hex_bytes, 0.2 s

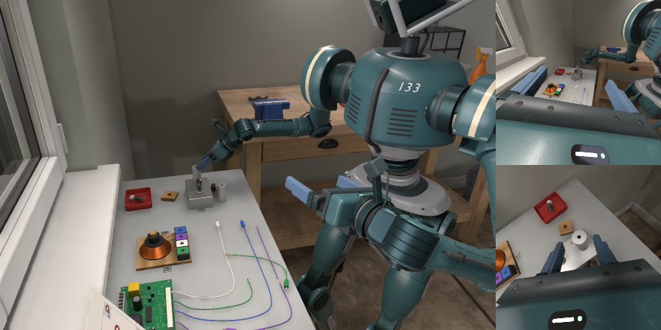R -159 626 1199, -72 68 15, 21 1 98, 54. L 131 355 601, -45 8 89, 88 23 43, 110. Base. Camera 757, 0 47 88, 100 0 0

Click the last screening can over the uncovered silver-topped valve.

6E979864F8A9800766813800800800800800800000800800800
